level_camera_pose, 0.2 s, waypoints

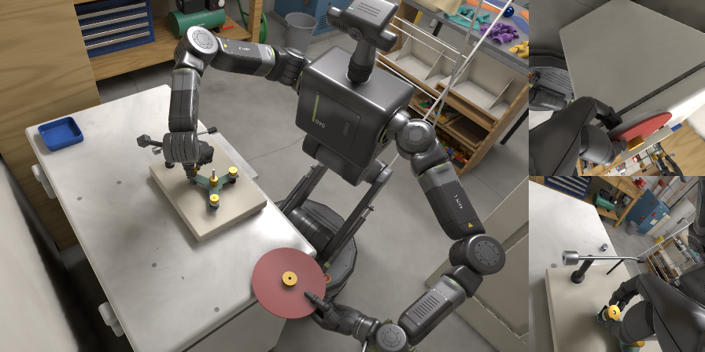R -119 810 707, 0 100 0, 19 0 98, 17, tips 15 30 124, 24 62 125, 6 62 125, -10 41 57, -22 41 52. L 203 900 386, -75 -24 62, 19 -97 -16, 10, tips 16 -35 124, 24 -60 125, 7 -60 125, -10 -43 56, -22 -41 51. Base. Camera 1756, 8 75 65, 99 -10 0
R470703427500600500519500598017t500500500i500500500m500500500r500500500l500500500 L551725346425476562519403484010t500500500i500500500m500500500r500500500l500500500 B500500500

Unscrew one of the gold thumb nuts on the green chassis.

R470703427500600500471499596002t500511497i499495499m500496499 L551725347425475562519403484000t506455472i494531482m498526484l501501501
